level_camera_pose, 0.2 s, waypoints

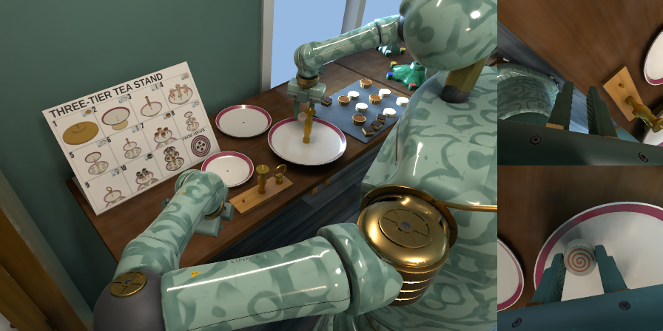R 180 670 987, 1 100 0, 91 -1 -41, 37. L -72 666 540, 10 91 40, 20 -42 89, 18. Base. Camera 752, 0 67 74, 100 0 0
R545668497501600500591499459037 L482667385510591540520458589018 B500500500

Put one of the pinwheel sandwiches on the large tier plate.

R543672494501600500590499457036
